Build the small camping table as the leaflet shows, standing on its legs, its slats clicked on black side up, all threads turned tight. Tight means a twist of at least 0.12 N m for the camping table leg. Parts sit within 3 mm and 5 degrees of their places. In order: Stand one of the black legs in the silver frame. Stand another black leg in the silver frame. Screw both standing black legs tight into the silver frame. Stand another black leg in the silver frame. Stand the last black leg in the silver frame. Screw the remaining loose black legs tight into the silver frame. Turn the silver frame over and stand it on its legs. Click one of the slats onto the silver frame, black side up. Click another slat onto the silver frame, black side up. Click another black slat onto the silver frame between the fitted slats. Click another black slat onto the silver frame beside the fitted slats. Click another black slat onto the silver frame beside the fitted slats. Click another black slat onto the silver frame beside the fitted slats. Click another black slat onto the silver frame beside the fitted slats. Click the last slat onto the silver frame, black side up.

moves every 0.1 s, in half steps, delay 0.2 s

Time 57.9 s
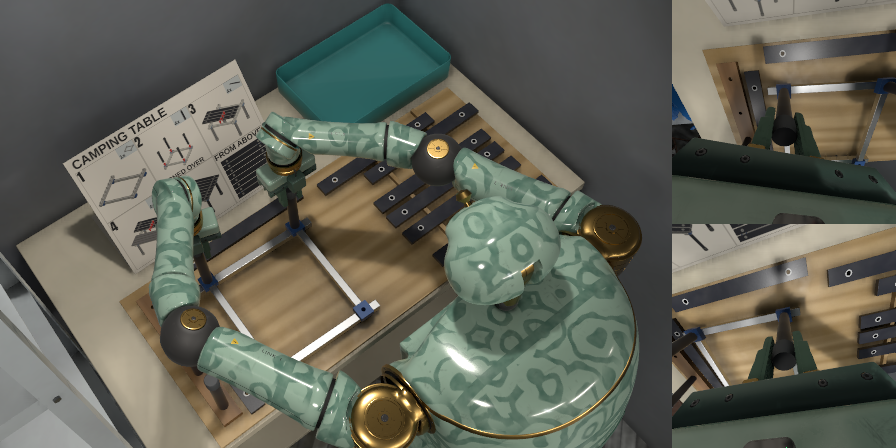C560 R468845468500600501580500560025e538787451 L423845436499600500594500533025e438778365

R501498496500610498500 L504500501500610500500
R501498494500610498500 L504500501500612500500
R501498494500610498500 L504500501500612500500
R501498494500610498500 L506500501500610500500
R501498494500610498500 L506500501500610500500
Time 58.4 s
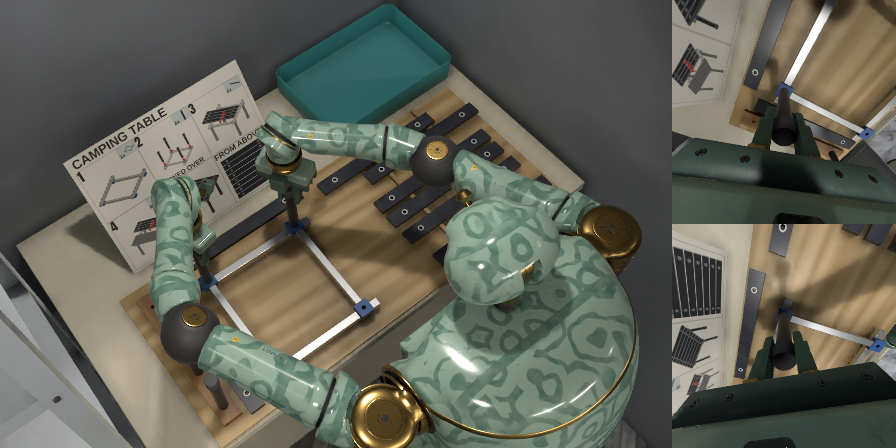C560 R467845469500600501593500462025e538788450 L423845436500600500578500437025e438777366

R501498494500610498500 L506500499500612500500
R501498494500608498500 L506500499500612500500
R503498494500602498500 L506500499500604500500
R503498494500566498500 L506500501500566500500
R503498496498524498500 L506500501500524500500
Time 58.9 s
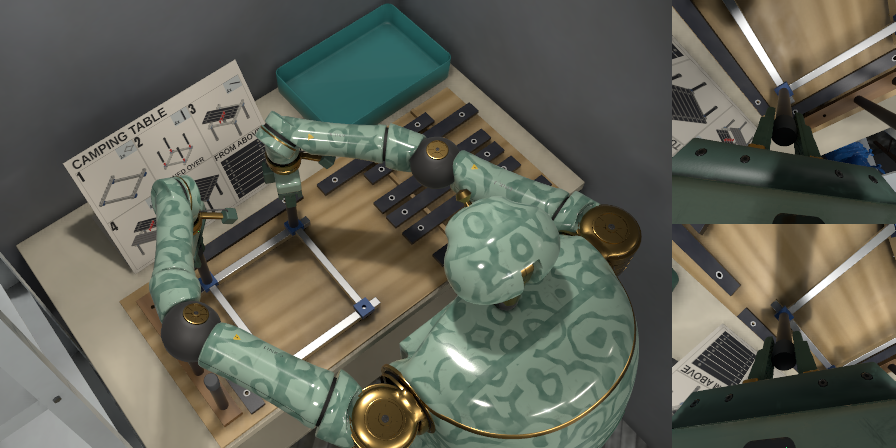C560 R467846469500600501518501402025e537789450 L422845436500600500487500401025e438776366

hold
R501498494
hold
hold
R501498494498498500517 L504500499500500500517
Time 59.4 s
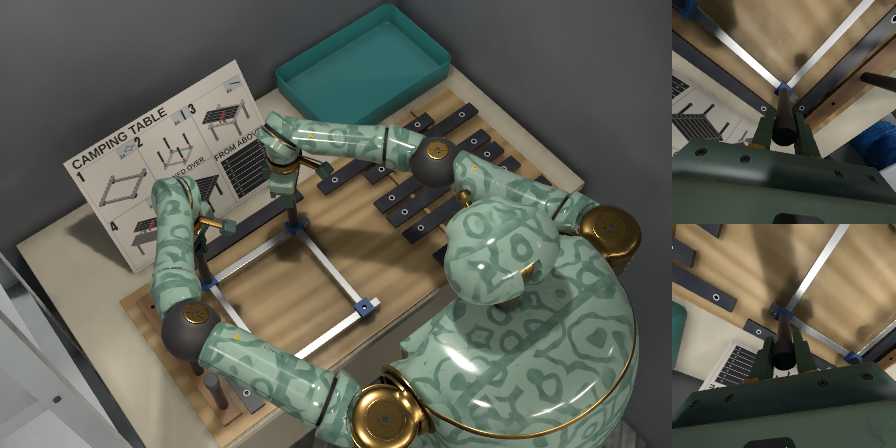C560 R467846469500600501488501401025e538789450 L423845436499600500459499409025e438776366

hold
R504500497500500498500 L504500499
hold
R502498500500492500500 L500498500500492502500
R500498500500452500500 L500498500500452502500e502494502
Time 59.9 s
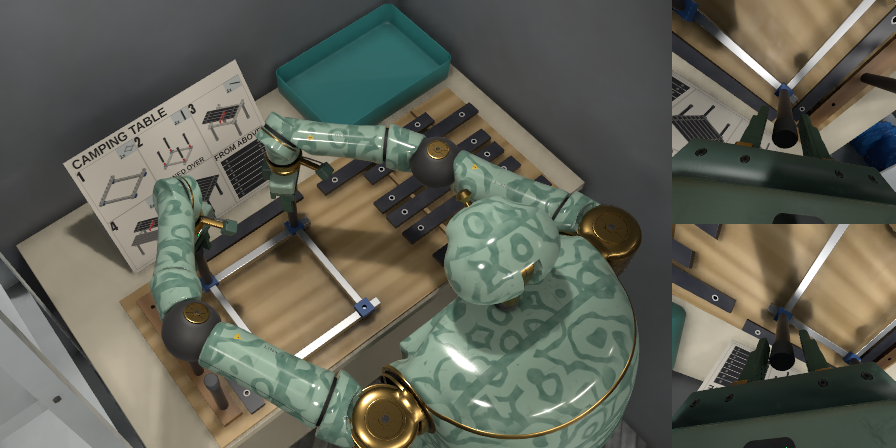C560 R468846468500600500488501401042e538789450 L423845436500600500459499409042e439776366

R500498500500412500500 L502498500500410500500
R500498498498392500500 L502498498502392500500
R502498500498388500500 L500500498500388500500
R500498500500386502500 L500498500500386500500
R500500500500386502500 L502498500500386500500
